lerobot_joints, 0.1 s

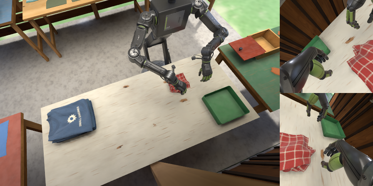R joints 78 40 -86 79 95 -49 -22, 576 -146 124, -1 1 -100, 57 82 0, 25, tips 15 27 124, 21 67 125, 4 67 125, -12 68 121, -28 70 109. L joints 62 28 -67 99 37 -79 53, 546 70 130, 1 0 -100, -98 19 -1, 38, tips 15 -20 125, 21 -73 126, 4 -73 125, -12 -73 122, -27 -76 109. Torso joints 443. Base. Camera 953 -585 1138, -42 12 -90, 36 93 -4
{"right_j1.pos": 78.0, "right_j2.pos": 40.3, "right_j3.pos": -86.0, "right_j4.pos": 79.1, "right_j5.pos": 95.3, "right_j6.pos": -49.5, "right_j7.pos": -22.0, "right_grip.pos": 26, "right_thumb_x.pos": 15.2, "right_thumb_y.pos": 26.7, "right_thumb_z.pos": 124.1, "right_index_x.pos": 21.2, "right_index_y.pos": 67.2, "right_index_z.pos": 125.2, "right_middle_x.pos": 3.8, "right_middle_y.pos": 67.1, "right_middle_z.pos": 125.4, "right_ring_x.pos": -12.4, "right_ring_y.pos": 68.1, "right_ring_z.pos": 121.5, "right_little_x.pos": -27.7, "right_little_y.pos": 70.1, "right_little_z.pos": 109.0, "left_j1.pos": 62.1, "left_j2.pos": 28.3, "left_j3.pos": -67.1, "left_j4.pos": 99.0, "left_j5.pos": 37.2, "left_j6.pos": -78.6, "left_j7.pos": 52.5, "left_grip.pos": 40, "left_thumb_x.pos": 14.9, "left_thumb_y.pos": -19.9, "left_thumb_z.pos": 124.9, "left_index_x.pos": 21.0, "left_index_y.pos": -73.1, "left_index_z.pos": 125.7, "left_middle_x.pos": 4.1, "left_middle_y.pos": -72.9, "left_middle_z.pos": 125.5, "left_ring_x.pos": -12.2, "left_ring_y.pos": -73.5, "left_ring_z.pos": 121.6, "left_little_x.pos": -27.3, "left_little_y.pos": -75.8, "left_little_z.pos": 109.3, "t1.pos": 442.5, "forward.pos": 0.0, "left.pos": 0.0, "turn_left.pos": 0.0}

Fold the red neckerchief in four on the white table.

{"right_j1.pos": 76.1, "right_j2.pos": 36.1, "right_j3.pos": -84.4, "right_j4.pos": 74.0, "right_j5.pos": 99.3, "right_j6.pos": -52.0, "right_j7.pos": -33.1, "right_grip.pos": 26, "right_thumb_x.pos": 15.2, "right_thumb_y.pos": 26.5, "right_thumb_z.pos": 124.2, "right_index_x.pos": 21.2, "right_index_y.pos": 66.6, "right_index_z.pos": 125.4, "right_middle_x.pos": 3.8, "right_middle_y.pos": 68.1, "right_middle_z.pos": 125.4, "right_ring_x.pos": -12.5, "right_ring_y.pos": 68.8, "right_ring_z.pos": 121.5, "right_little_x.pos": -27.6, "right_little_y.pos": 70.4, "right_little_z.pos": 109.0, "left_j1.pos": 62.1, "left_j2.pos": 28.3, "left_j3.pos": -67.1, "left_j4.pos": 99.1, "left_j5.pos": 37.2, "left_j6.pos": -78.6, "left_j7.pos": 52.5, "left_grip.pos": 40, "left_thumb_x.pos": 15.0, "left_thumb_y.pos": -20.0, "left_thumb_z.pos": 124.9, "left_index_x.pos": 20.9, "left_index_y.pos": -73.0, "left_index_z.pos": 125.7, "left_middle_x.pos": 4.2, "left_middle_y.pos": -72.9, "left_middle_z.pos": 125.5, "left_ring_x.pos": -12.2, "left_ring_y.pos": -73.5, "left_ring_z.pos": 121.6, "left_little_x.pos": -27.8, "left_little_y.pos": -75.1, "left_little_z.pos": 109.5, "t1.pos": 442.6, "forward.pos": 0.0, "left.pos": 0.0, "turn_left.pos": 0.0}
